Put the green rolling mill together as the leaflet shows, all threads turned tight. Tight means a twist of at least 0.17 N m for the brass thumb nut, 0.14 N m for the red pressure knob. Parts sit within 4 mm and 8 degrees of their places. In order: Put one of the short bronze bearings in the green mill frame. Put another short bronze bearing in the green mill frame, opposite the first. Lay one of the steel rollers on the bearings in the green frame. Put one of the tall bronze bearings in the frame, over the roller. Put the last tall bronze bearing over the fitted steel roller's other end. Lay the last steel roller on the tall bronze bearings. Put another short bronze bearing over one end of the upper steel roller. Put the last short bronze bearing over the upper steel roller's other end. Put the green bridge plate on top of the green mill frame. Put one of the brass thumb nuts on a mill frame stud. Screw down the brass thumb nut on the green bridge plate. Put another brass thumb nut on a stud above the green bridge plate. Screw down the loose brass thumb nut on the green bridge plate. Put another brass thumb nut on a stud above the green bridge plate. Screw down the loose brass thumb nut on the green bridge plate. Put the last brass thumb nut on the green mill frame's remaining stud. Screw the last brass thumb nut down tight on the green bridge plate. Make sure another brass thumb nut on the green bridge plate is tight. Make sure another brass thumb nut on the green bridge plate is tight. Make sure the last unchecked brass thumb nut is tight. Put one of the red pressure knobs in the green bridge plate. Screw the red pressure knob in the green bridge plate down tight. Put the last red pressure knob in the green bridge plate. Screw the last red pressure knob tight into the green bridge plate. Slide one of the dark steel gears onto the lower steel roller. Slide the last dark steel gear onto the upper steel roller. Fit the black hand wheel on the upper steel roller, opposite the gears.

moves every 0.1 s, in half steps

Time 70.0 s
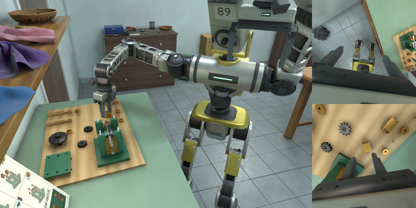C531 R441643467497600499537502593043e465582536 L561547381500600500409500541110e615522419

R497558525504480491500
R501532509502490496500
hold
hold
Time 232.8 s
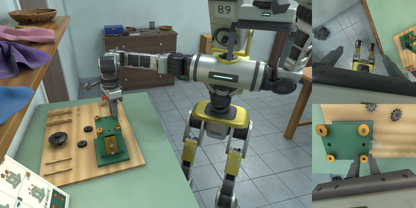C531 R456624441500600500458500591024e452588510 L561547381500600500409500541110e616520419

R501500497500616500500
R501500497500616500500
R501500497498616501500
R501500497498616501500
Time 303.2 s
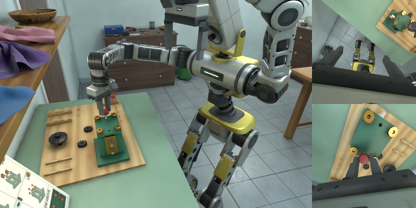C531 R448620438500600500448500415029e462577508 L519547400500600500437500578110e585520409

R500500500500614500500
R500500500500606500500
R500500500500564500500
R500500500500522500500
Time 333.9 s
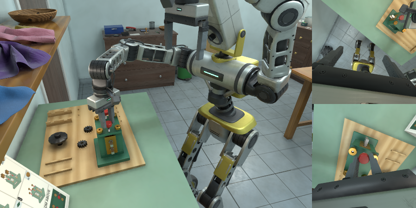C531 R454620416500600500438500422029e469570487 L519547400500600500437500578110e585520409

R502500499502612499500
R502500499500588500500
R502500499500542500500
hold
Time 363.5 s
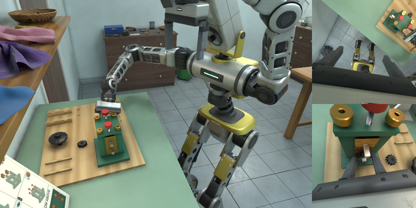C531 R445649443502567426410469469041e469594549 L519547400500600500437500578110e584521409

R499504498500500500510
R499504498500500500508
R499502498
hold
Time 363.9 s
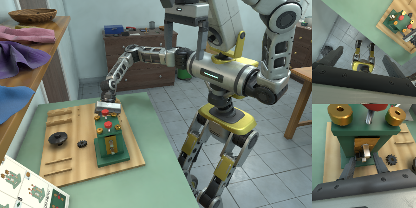C531 R445649443502567426410469469049e469594549 L519547400500600500437500578110e584521409

R498494508500498504500
R495488522501492509500
R487488524500474523500
R474492516499448545500
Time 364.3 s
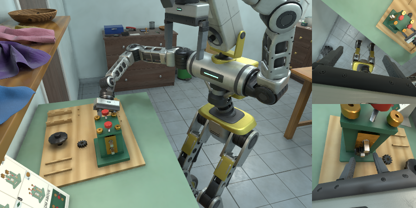C531 R443647447502568427417461461049e470594551 L519547400500600500437500578110e584521409

R465498505498432562500
R464502499497424568500
R465504496495422569500
R463504492493422570500
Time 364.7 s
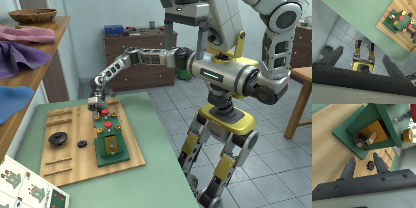C531 R434647447510569428486430430049e468597547 L519547400500600500437500578110e584521409

R463504492491422569500
R463504492489422567500
R463506492488422568500
R463506492485422568500
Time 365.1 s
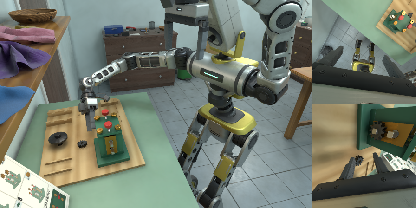C531 R426649445517570430560437451049e465601538 L519547400500600500437500578110e584521409

R463506492485422568500
R463506490484422566500e489508443
R465508489483422564500e489506436
R466510486480422564500e494510429
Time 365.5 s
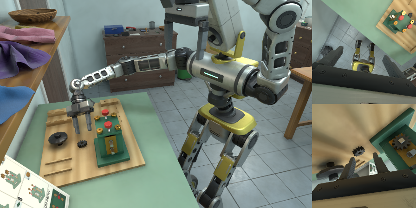C531 R418650443523571433597475507049e463604525 L519547400500600500437500578110e584521409

R475514482481434554500e496508432
R490520480487456536500
R500518484494476520500
hold
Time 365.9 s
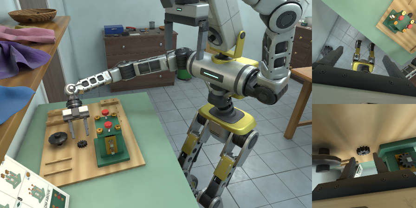C531 R416654439526571434593500536049e462606514 L519547400500600500437500578110e584521409

hold
hold
hold
R503512489
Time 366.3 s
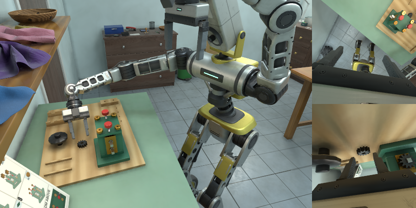C531 R416654439526571434593500536049e462606514 L519547400500600500437500578110e584521409

R508524479500502500500
R510528475
R510524478
R506516487
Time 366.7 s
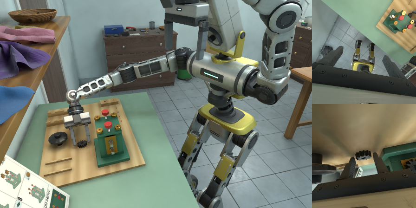C531 R418659434525571434594499535049e463608510 L519547400500600500437500578110e584521409

R501506495498500501460
R500500500498500501460
R500498500500502500460
hold
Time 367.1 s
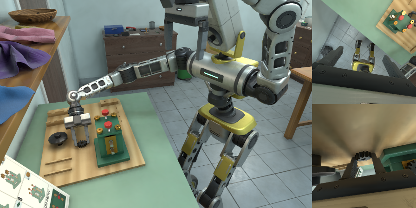C531 R418660434525571434594500535041e463609511 L519547400500600500437500578110e584521409

R500496500502502499500
R501482502504510491500
R505468504509522476500
R512466512519546454500
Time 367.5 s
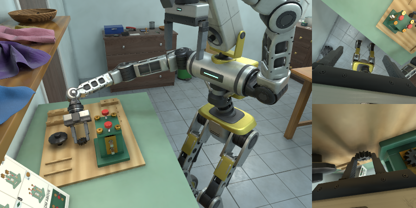C531 R419656434525571434596490526041e463607512 L519547400500600500437500578110e584521409

R521472520527566432500
R526476524529574424500
R527478526530576423500
R529480525533576424500
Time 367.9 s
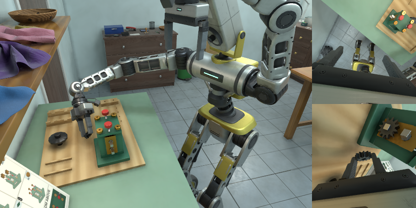C531 R425650440529570435568437462041e462604522 L519547400500600500437500578110e584521409

R529480525535576423500
R529480525537576422500
R529482525538576423500
R530484526538574423500
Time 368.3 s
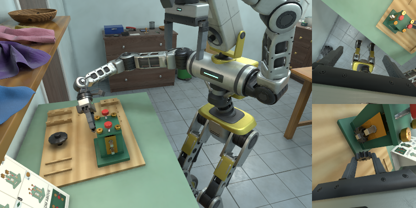C531 R431646445533570437493435424041e463599531 L519547400500600500437500578110e584521409

R530482526539574425500e506476534
R529482525541576426500e504470530
R530482522541576426500
R531482521541574426500
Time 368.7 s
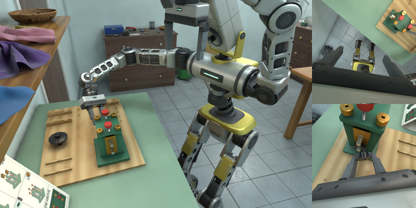C531 R437643450536570438431475432041e464594538 L519547400500600500437500578110e584522409

R531482516541570428500
R527488502532554445500
R520492490520536464500
R511496491510518482500
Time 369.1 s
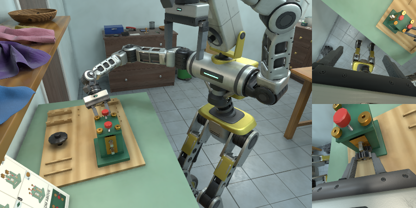C531 R443640451539569439408522467041e465592541 L519547400500600500437500578110e584522409

hold
hold
hold
R501500497
hold
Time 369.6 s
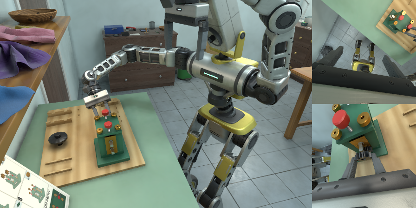C531 R443640450539569439408525469041e465591541 L519547400500600500437500578110e584522409

R501500495503500501500
R504500491
R505500490
R504500491
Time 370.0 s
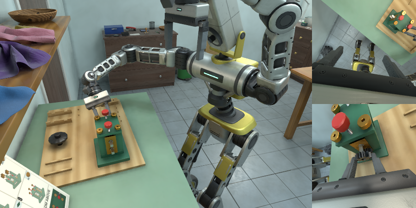C531 R444640448539570440408525470041e465591539 L519547400500600500437500578110e584522409

R504500491
R503500489498500501500
R500500500500500500500
hold
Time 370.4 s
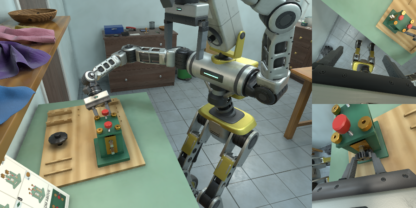C531 R444640448539569439408525470041e464591539 L519547401500600500437500578110e584522410

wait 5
R501500497
R501500495
R503500493
R504502491
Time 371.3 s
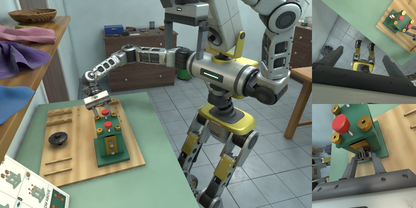C531 R444640448539570440408525470041e464591539 L519547400500600500437500578110e584522409

R505502490498498504500
R500500500500500500500
hold
hold
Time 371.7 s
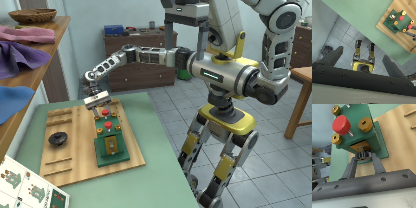C531 R444640448539570440408525470041e464591539 L519547400500600500437500578110e584522409

hold
hold
hold
R497500507
R497502511
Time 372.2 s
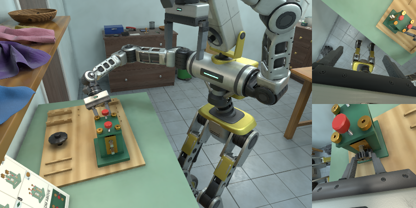C531 R444640448539570440408525470041e465591539 L519547400500600500437500578110e584522409

R498502508
hold
hold
hold
R499498498497498499500
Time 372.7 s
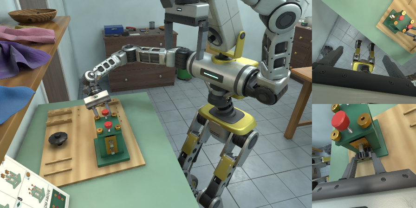C531 R444640449539569440408525470041e465591540 L519547400500600500437500578110e584522409

R501498497
R503500493
R504500491
R504500491
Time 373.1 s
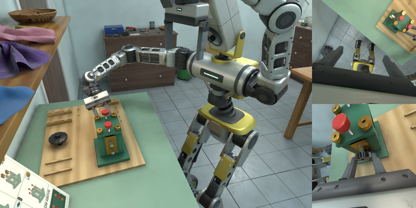C531 R444640448540569439408525469041e464592539 L519547400500600500437500578110e584522409

R504500491
R503500489497500507500
R499500498500500500500
hold
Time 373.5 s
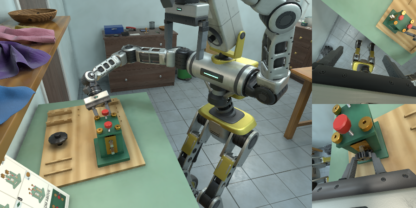C531 R444640448540569439408525469041e464592539 L519547400500600500437500578110e584522410

hold
hold
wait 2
R498502497
R499502494
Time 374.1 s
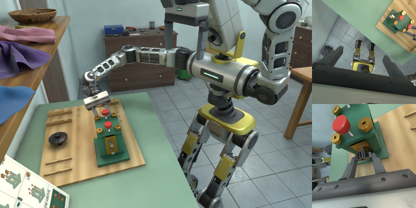C531 R444640447540569439409525468041e464592539 L519547400500600500437500578110e584522409

R500504493501502502500
R499504494500502507500
R498504497497500514500
R498504497494500518500
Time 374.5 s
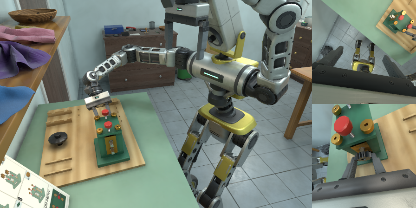C531 R445640447535570438407519468041e465591539 L519547400500600500437500578110e584522409

R497504495494502518500
R497504495496502516500
R499504494496500516500
R500500500501500497500
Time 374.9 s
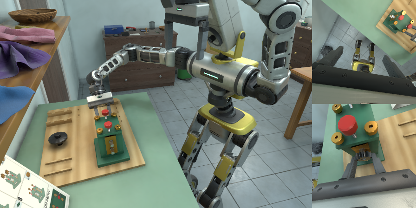C531 R444640446528571435406508468041e466591543 L519547400500600500437500578110e584522409

hold
hold
hold
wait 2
R499500498
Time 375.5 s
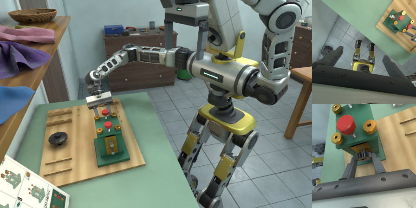C531 R444640446530571436406512468041e465591542 L519547400500600500437500578110e584522409

R500500496
R502500492499500503500
R503502489499500505500
R504502491498500504500
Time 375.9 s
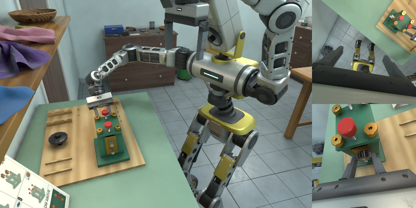C531 R445640445529571436406510468041e465591541 L519547400500600500437500578110e584522409

R502502492498500504500
R502502492
R504502491500500504500
R504502491
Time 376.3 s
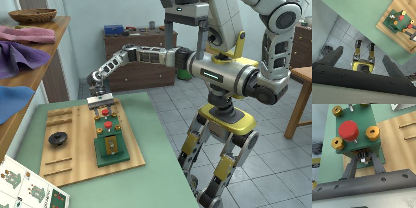C531 R446640443527571435405506468041e465591541 L519547400500600500437500578110e584522409

hold
hold
hold
R500500500
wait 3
R499500498500500500510
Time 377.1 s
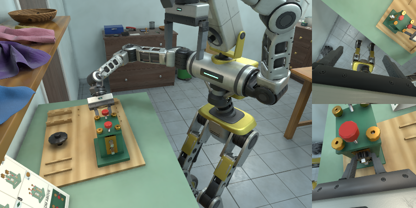C531 R446640443527571435405507468041e465591541 L519547400500600500437500578110e584522409

R499500498500500500508
hold
hold
R499498505499498503500
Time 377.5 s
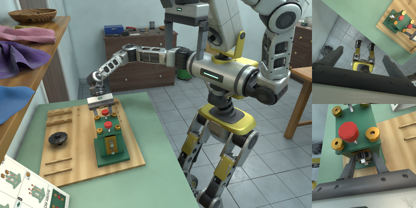C531 R445640443527571435405506468049e465591541 L519547400500600500437500578110e584522409

R493488519495494510500
R487476524487486524500
R484464519479472546500
R474464511474462565493
